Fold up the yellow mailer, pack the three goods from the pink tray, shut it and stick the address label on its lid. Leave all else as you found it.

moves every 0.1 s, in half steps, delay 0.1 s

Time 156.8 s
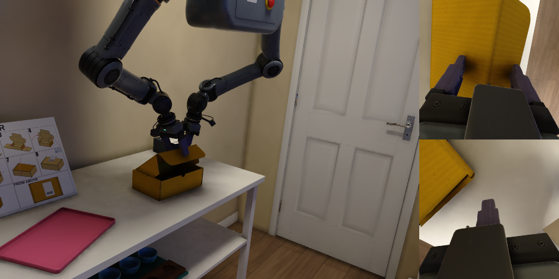C514 R485622656491600502456494589000e559523664 L484610604531592523576490436077e430525521

R422530443485460476500 L500508498508500511500
R427532426487466484500 L500508500508500511497
R436534419488470488500 L502510498508500511500
R438532422490474490500 L502508498508500509500
R466526439493482493500 L500504500505500505500
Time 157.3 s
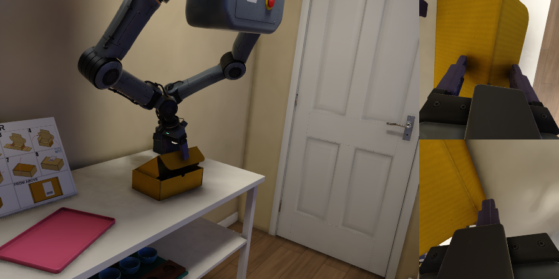C514 R468630641509599491430513570000e528525654 L484612603523593530577502436074e431525518

R498518460497492496500
R515512483500498498500 L502502502
hold
hold
R498502500 L498506502507500507496
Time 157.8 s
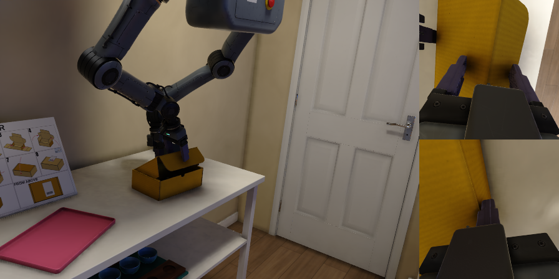C514 R464634631514598489424518563000e518524646 L484613603521593532577505436074e431525517

L498510502513498514493
R498500498500498500500 L498510502513498516500
L496508503514500518489
L495506505513500516500
L496506503513500514490
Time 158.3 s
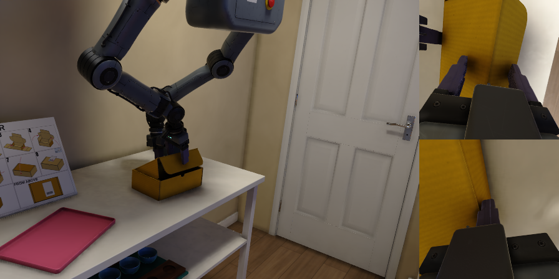C514 R464634631514598489424518562000e517524646 L484615603510591540576519437065e431525515

L496506503511500514496
L496508503510500512500
L494508503510500512500
L494508503511498514500
L496508503511498514495
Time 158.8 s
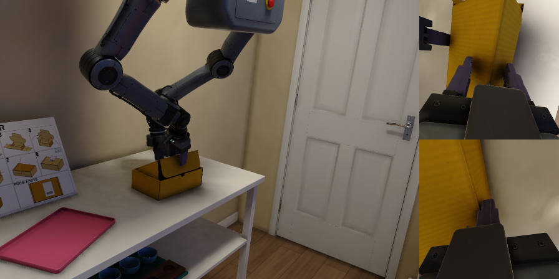C514 R464634631514598489424518562000e517524646 L483616604500587550572535440058e432526516

L496508503510500512500e507506517
L495506505508500509500
L493506505505500505496
L498512502505500507500
L504518497508500509500
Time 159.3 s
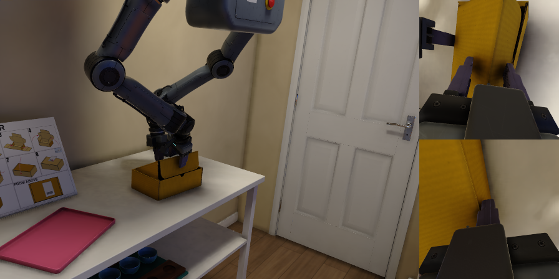C514 R464634631514598489424518562000e518524646 L483618604492583556569545443054e434527518

L507524497508500509500
L507526495505500507507
L509524494495500493500
L511518492482500479500
R500500500 L509514492476500472500
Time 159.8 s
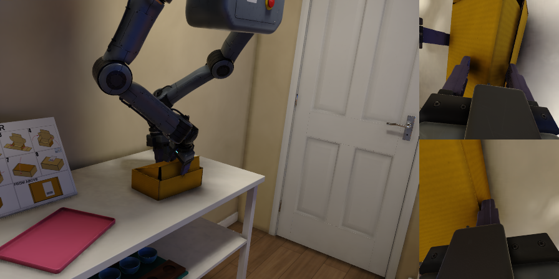C514 R464634631514598489424518562000e518524646 L485623603490581558568548444063e438529520

L509512492476500470500
L507512493476500470500
L505514495474500472500
L503516495477502476500e497500519
L502518498482500479500e498500523
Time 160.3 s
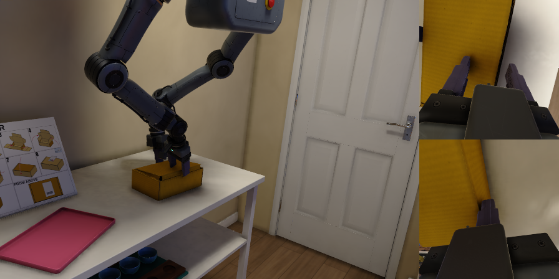C514 R464634631514598489424518562000e518524646 L486626601512591539576516438063e436528518

L502512498490500488500
hold
hold
hold
hold
R494486520505500505510 L491474494495500497497
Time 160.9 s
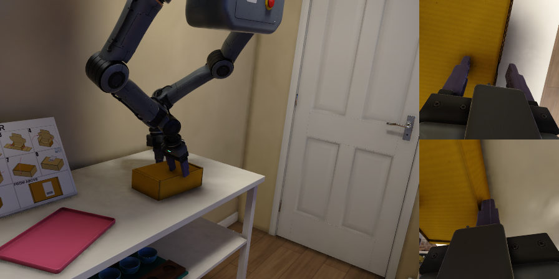C514 R464634631514598489424518562000e518524646 L487628601521593531577504436063e435528521

R489470541508500511517 L477450484493500495500
R499460559514500518500 L445452478492500501478
R513452567521500525528 L420466466489500506460
R524452571523500526500 L409474458485500509500
R524456573522502528527 L402476457486500511468
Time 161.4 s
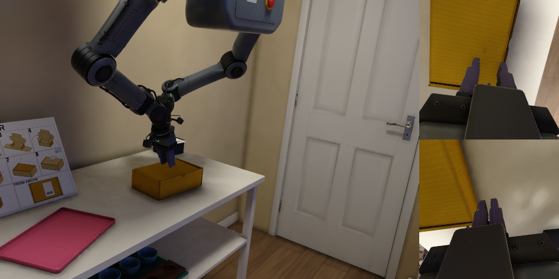C514 R464624645498600502423497563015e532524658 L473618594520595524577500436025e427523515

R523470577522502528500 L398478458486500511500
R527484580524500528507 L405480461486500511500e461464487
R527496591526500530500 L440486475491500508500
R529502600526502532506 L480494492
R534506604527502534500
